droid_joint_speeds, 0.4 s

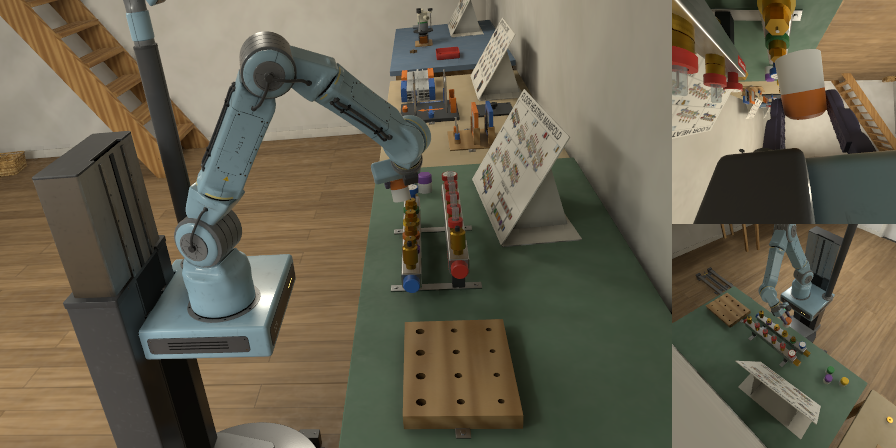R joints 15 25 31 114 29 55 43, 486 200 1016, -5 68 -73, -97 -20 -12, 40. Torso joints 488. Base. Camera 536 -1172 1591, -15 89 -44, 99 11 -11

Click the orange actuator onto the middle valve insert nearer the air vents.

[0.27, 0.35, -0.03, -0.18, 0.30, 0.25, -0.14, 0.58, 0.000, 0.000, 0.000, 0.000]
